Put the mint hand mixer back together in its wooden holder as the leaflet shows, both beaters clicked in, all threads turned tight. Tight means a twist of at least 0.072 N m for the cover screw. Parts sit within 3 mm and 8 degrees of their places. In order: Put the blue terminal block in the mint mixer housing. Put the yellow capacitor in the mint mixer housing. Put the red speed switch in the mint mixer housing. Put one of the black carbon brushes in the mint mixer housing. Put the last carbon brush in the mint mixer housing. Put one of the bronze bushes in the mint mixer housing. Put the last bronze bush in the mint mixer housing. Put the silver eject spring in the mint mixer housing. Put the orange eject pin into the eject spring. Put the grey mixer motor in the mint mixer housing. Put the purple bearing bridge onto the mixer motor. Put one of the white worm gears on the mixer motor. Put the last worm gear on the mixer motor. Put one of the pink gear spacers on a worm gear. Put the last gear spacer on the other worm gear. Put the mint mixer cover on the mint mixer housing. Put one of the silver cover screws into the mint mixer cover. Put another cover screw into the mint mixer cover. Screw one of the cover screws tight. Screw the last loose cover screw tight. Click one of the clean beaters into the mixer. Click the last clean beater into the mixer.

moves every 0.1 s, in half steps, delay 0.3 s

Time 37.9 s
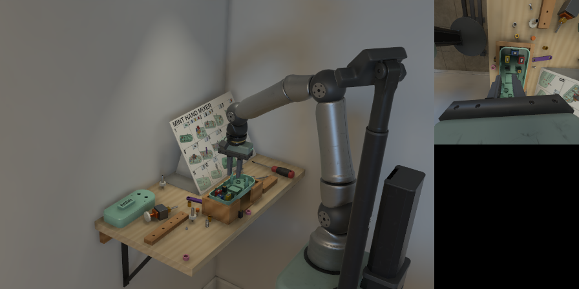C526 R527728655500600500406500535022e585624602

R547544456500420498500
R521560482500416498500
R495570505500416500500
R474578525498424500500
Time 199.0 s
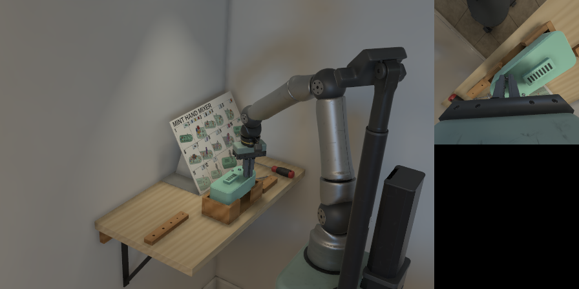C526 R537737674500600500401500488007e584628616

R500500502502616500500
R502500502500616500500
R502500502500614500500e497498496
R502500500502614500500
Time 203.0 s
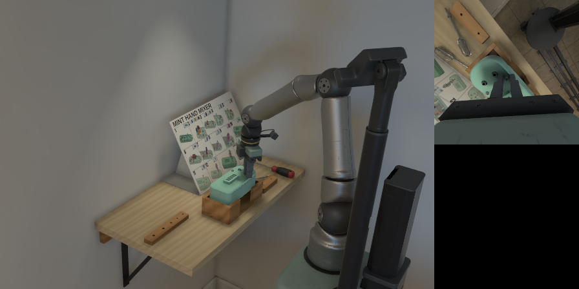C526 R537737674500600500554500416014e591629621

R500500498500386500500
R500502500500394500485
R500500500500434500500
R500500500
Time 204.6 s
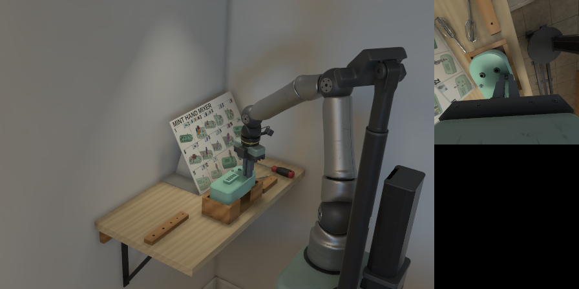C526 R537737674500600500548500412007e590629621

R500500500500614500500
R502500500500614500500
R500500500500614500500
R500500500500614500500
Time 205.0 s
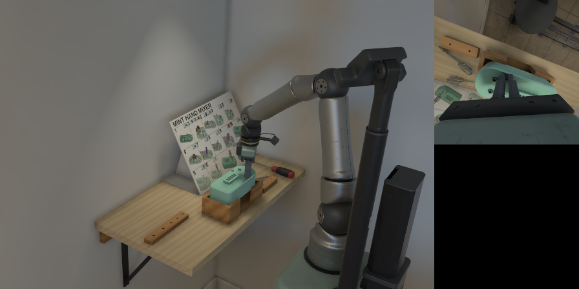C526 R537737674500600500464500407007e587628618

R500500500500614500500e495498497
R500500500500614500500
R500500500500614500500
R500500500500614500500
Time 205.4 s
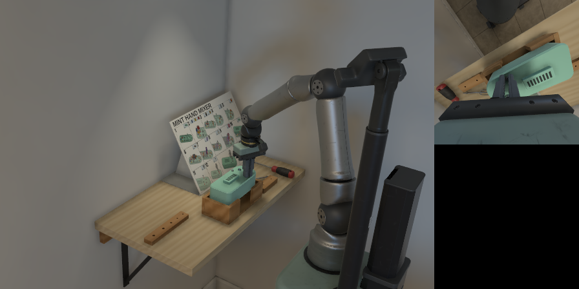C526 R537737674500600500406500467007e585628616

R500500500500614500500
R500500500500614500500
R500500500500614500500
R500500500500614500500
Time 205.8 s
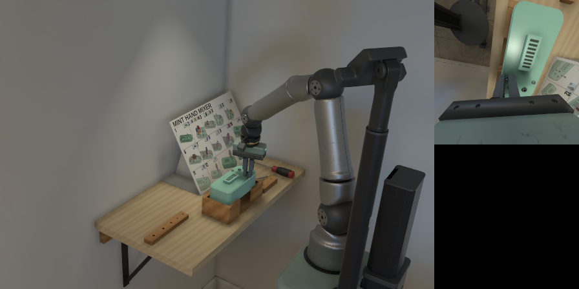C526 R537737674500600500414500551007e582627615

R500500500500614500500
R500500500500614500500
R500500500500614500500
R500500500500606500500e498500498
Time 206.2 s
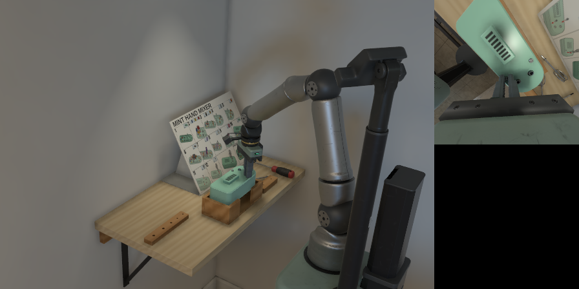C526 R537737674500600500483500599007e580627613

R500500500500566500500
hold
hold
R500500500500500500500
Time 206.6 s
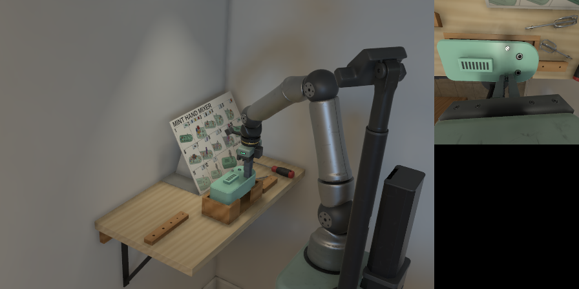C526 R537737674500600500559500581007e579627612

R500500500500500500510
R500500500500500500508
hold
hold
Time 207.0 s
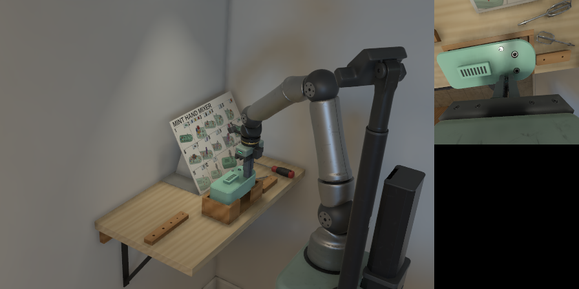C526 R537737674500600500562500578017e579627612

R500500500500492500500
R500500500500452500500
R500500500500408500500
R500500500500390500500
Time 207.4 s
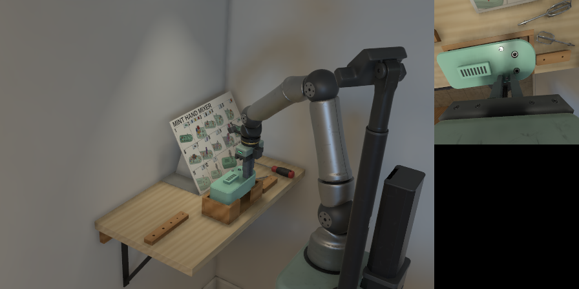C526 R537737674500600500560500580015e579627612

R500500500500388500500
R500500500500386500500
R500500500500386500500
R500500500500386500500
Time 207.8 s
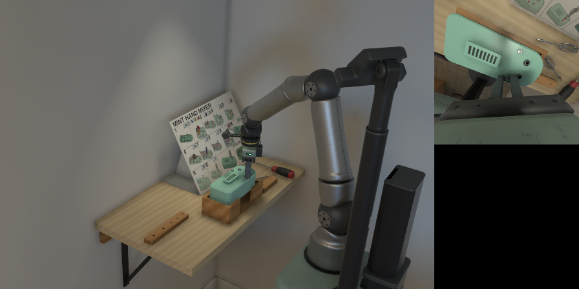C526 R537737674500600500477500597015e581627613

R500500500500386500500
R500500500500386500500
R500500500500386500500
R500500500500386500500e514502511
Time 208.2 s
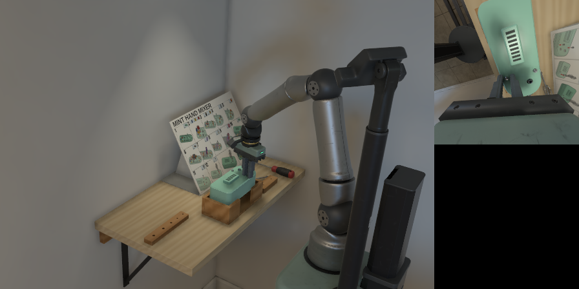C526 R537737674500600500416500555015e582627615

R500500500500386500500
R500500502500386500500
R500500500500386498500
R500500500500386498500
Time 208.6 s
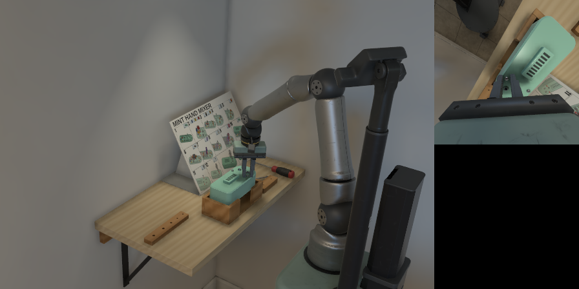C526 R537737674500600500404500472015e585628617

R500500500500386500500
R500500500500386500500
R500500498500386500500e517502513
R500500500500386500500
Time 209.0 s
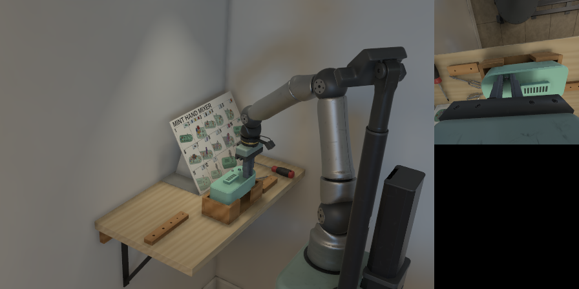C526 R537737674500600500460500408015e587628618

R502500500500386500500
R500500500500386500500
R500500500500386500500
R500500500500386500500
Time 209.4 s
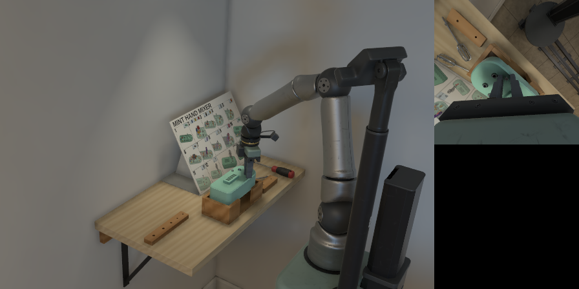C526 R537737674500600500544500410015e590628621

R500500500500386500500e522508520
R500500500500386500500
R500500500500394500485
R500500500500434500500
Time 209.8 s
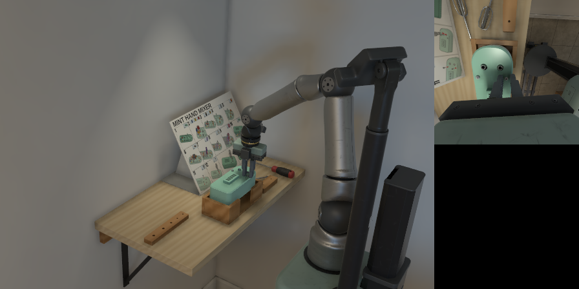C526 R537737674500600500597500476015e594629624

R500500500
R500500500500498500500
R500500500500508500500
R500500500500548500500
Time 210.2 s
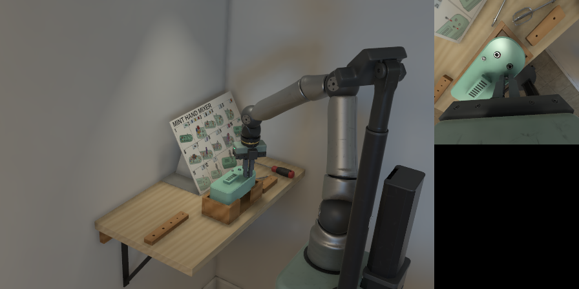C526 R537737674500600500596500527007e597631627

R500500500500592500500
R500500500500612500500
R500500500500614500500
R500500500500614500500
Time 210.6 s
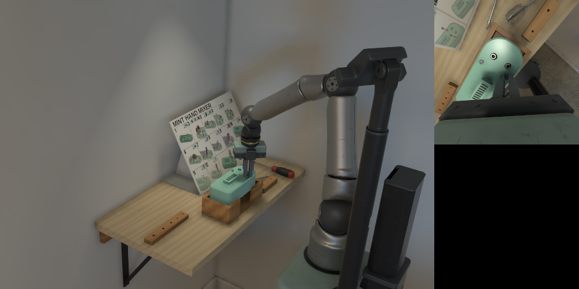C526 R537737674500600500600500491007e595630625

R500500500500614500500
R500500500500614500500
R500500500500614500500
R500500500500614500500e491498494
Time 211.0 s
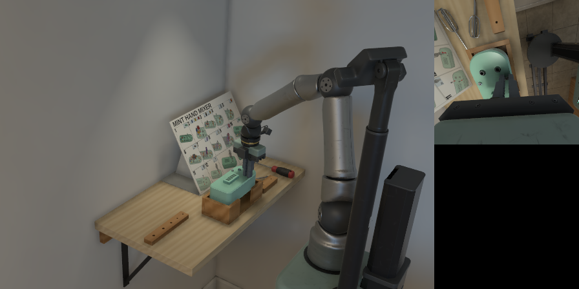C526 R537737674500600500557500418007e590628621

R500500500500614500500
R502500500500614500500
R500500500500614500500
R500500500500614500500
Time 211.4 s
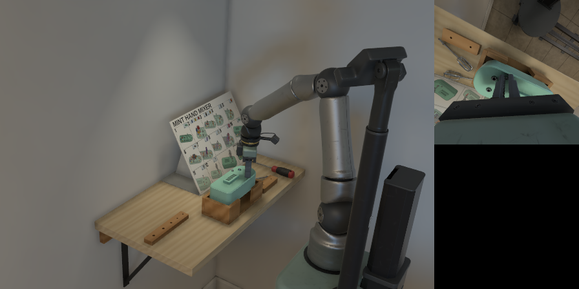C526 R537737674500600500474500403007e588628619

R500500500500614500500
R500500500500614500500
R500500500500614500500
R500500500500614500500
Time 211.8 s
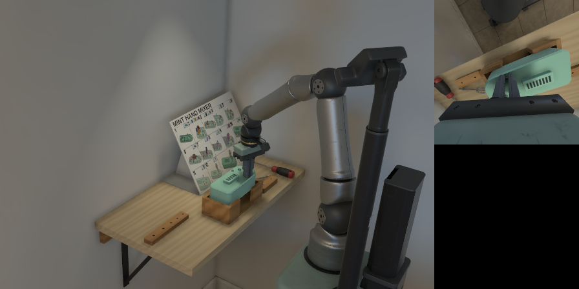C526 R537737674500600500410500457007e585627617

R500500500500614500500
R500500500500614500500e497500496
R500500500500610500500
R500500500500594500500
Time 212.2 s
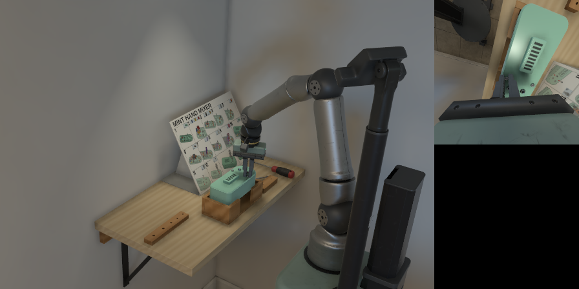C526 R537737674500600500409500541007e582627615

R500500500500578500500
R500500500500570500500
R500500500500568500500
R500500500500568500500
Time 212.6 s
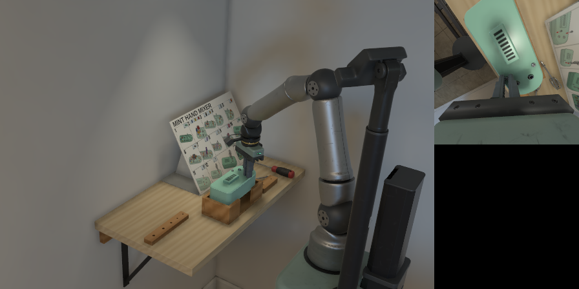C526 R537737674500600500459500591007e581627614

R500500500500568500500
R500500500500568500500
R500500500500568500500
R500500500500568500500
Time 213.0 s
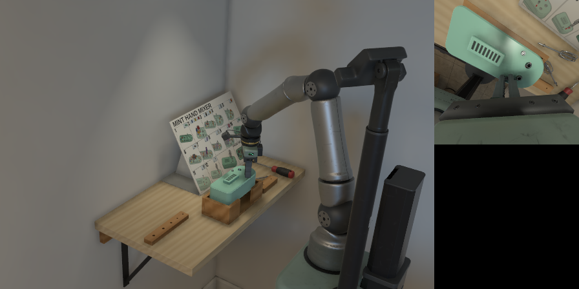C526 R537737674500600500510500600007e580627613

R500500500500564500500
R500500500502540500500
R500500500500516500500
hold
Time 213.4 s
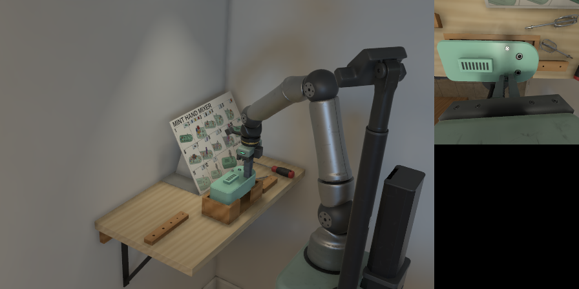C526 R537737674500600500557500582007e579627612

R500500500500500500500
R500500500500500500510
R500500500500500500508
hold
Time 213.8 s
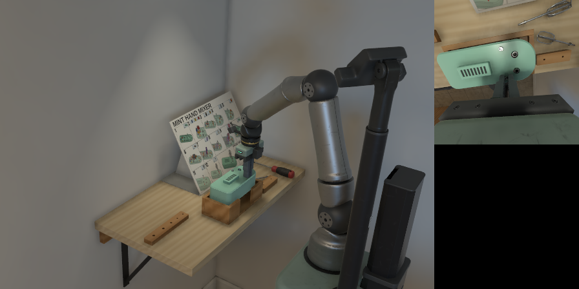C526 R537737674500600500562500578007e578627612

hold
R500496500
R500480500
R500464502500494500500
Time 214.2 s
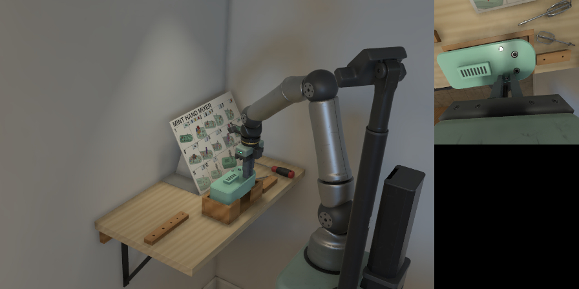C526 R537737674500600500562500578015e578627612

R495454515493474503500
R488450531485452509500
R482460546482434514500
R479472551481422518500e493526569
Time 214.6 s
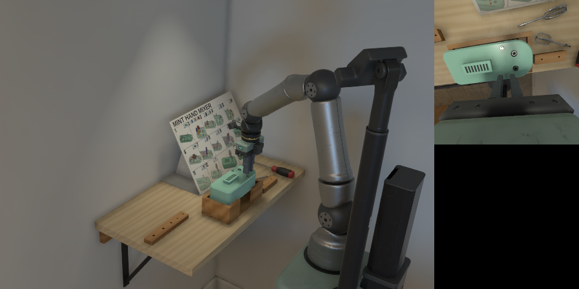C526 R536730675499600498555502583015e580627611

R478484553480418524500
R480492555481418528503
R478502553486420533500
R478516553487422537500
